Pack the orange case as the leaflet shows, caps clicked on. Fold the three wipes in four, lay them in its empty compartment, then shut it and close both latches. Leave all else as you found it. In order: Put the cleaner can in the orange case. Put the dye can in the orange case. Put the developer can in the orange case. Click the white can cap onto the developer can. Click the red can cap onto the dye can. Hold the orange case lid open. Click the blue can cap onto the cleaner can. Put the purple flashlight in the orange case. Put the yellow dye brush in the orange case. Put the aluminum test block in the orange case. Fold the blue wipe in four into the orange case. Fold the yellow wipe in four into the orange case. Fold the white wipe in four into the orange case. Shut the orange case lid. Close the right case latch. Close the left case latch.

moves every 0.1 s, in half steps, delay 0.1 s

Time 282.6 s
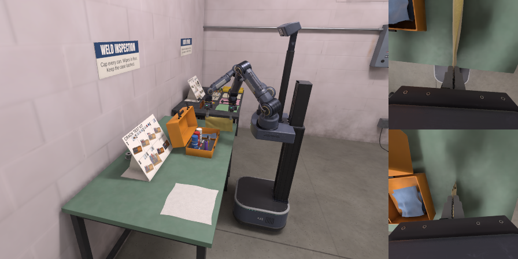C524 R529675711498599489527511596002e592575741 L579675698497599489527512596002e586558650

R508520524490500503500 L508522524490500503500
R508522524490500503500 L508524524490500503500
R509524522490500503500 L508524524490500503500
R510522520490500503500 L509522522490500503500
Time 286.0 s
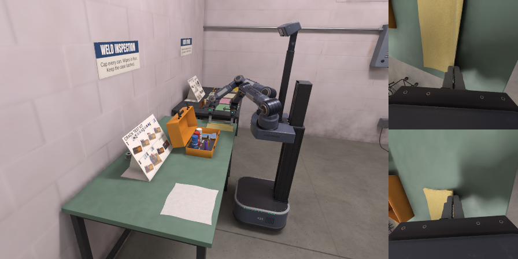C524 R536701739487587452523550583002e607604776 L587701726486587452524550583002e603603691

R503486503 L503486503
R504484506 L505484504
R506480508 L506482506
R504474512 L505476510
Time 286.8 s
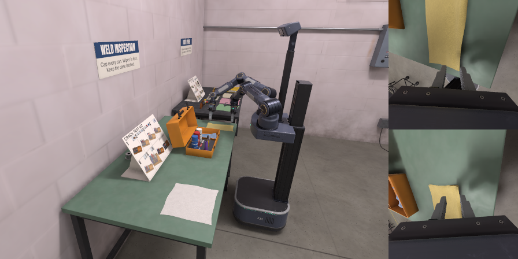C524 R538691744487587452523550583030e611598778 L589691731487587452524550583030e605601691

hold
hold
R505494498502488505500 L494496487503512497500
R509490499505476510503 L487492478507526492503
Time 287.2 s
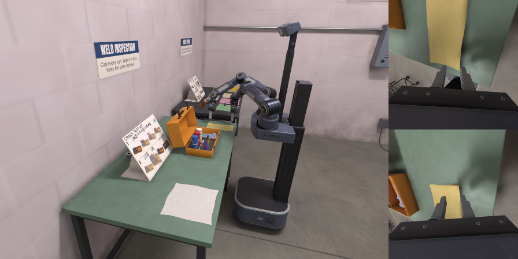C524 R538690744487587452522550584030e611597778 L588691730486587452525550583030e605601691

R511488500506470513500 L483488475510532491500
R511490500505470515504 L485490476510532491504
R511488500507470515500 L485490476508532490500e470458470
R511488500508470513505 L485490476507532492500e468464470
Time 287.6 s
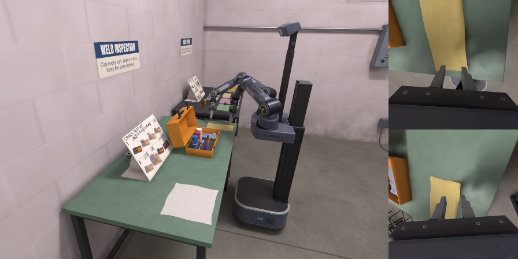C524 R540689744489587452501548588030e613597779 L585689726482590461544543579034e600589686

R511488498506470513500 L483488475507532492500e471462468
R511488498506470513500 L485490478508530490500
R511488500506470513500 L485490478508530490500
R509490499506472513500 L485490476508532490503
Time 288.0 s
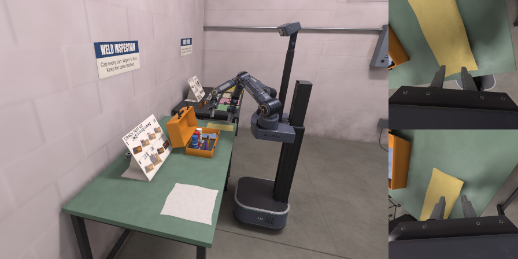C524 R542686744490588454476542587035e615595780 L581687721481593470565535568034e594581679

R509490499506472513500 L485490476508532490500
R511490498506470513504e510506508 L485490478507530492505
R514490496506470513500 L484492479509530493500
R515494495506470513500 L484496479510532491500
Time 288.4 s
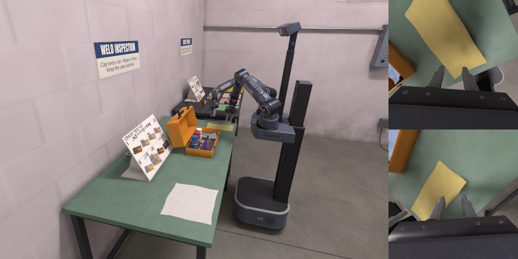C524 R544684744492590456451534580035e617595781 L577685716481597482583525550039e588574671

R513498494506472513500 L481498481508530490500
R516500491506472513500 L481502483508530490500
R519504488506472513500 L479504486507530492500
R522506487506472513503 L479506486507530492503
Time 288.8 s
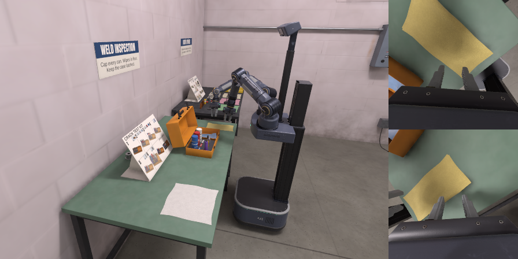C524 R547684743492591459432525569039e619594782 L573685712485599492594516530039e581572663

R522508487506472513500 L479508488507530492500
R520508486506472513500 L479508486507530492504
R520508486504472512500 L479508488508530490500
R522508487506470513500 L479508488510530491505
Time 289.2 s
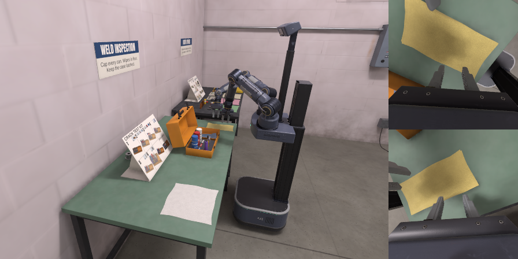C524 R551686741492592461416515553042e621594783 L568687710491600500599509508043e574573655

R522508487506472513500 L481510489509528493500
R521508484506472513503 L482510490507528492500
R521510484506472513500 L481510493508530490500
R521512482505474510500 L480512495507528492500
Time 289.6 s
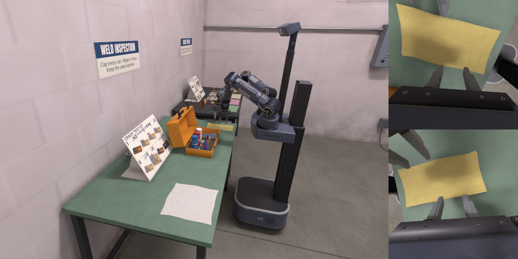C524 R556689738491592463406504533042e623594784 L564689708498600507599503486044e566577647

R522516480502484505500 L482516502504518495500
R523518478 L483518507
R523520476e497510501 L483520513
R521520476e496510501 L485522514
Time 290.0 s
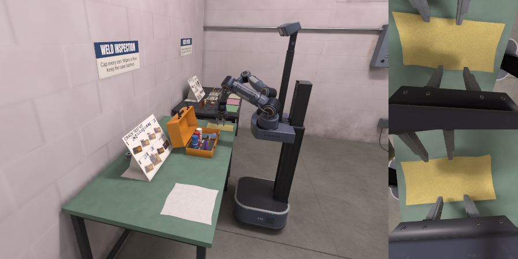C524 R560693734491593464403500524045e624595784 L559693709503599510597500475044e561584643

R514520484e494510500 L491520507
R505516493e492510499 L497514501
R501514496e497512503 L501514498
R501512498 L503514499
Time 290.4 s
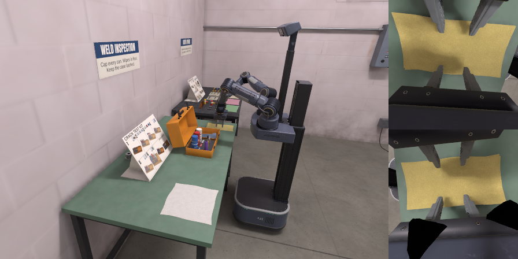C524 R563697731491593463403501524045e623596784 L558698711503600510597500476044e560588645

hold
R501502498502500501500
L501498496
hold
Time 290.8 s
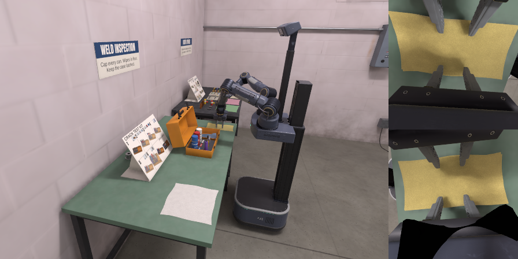C524 R562699731491593464403500524045e622598784 L558699711503599510597500476044e560589646

hold
R503504499 L501504498
R503512499 L501512498
R501516498 L501516498
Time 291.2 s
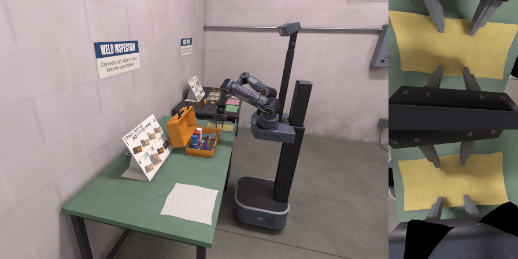C524 R563699731491593464403500524045e622598784 L558700711503599510597500476044e560590646

R499512497 L501514498
R501506498
hold
hold
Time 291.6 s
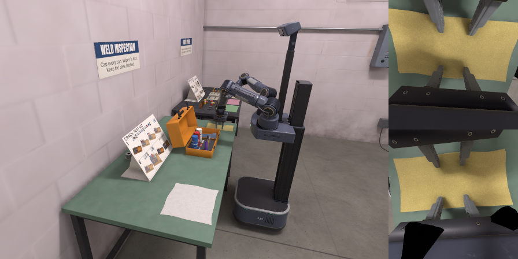C524 R562702731491593464403500524045e621600784 L558702711503600510597500476044e560591647

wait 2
R503500497500500500493 L501502498500500500494
hold
R501500498
R501500498500500500504
hold
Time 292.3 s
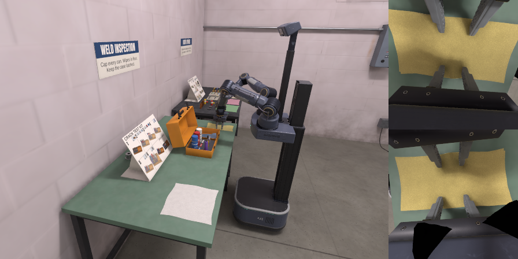C524 R563702731491593464403500524041e621600784 L557702711502600510597500476038e560592647

L503502497
R501500498500500500495 L503502497502500501495
hold
hold
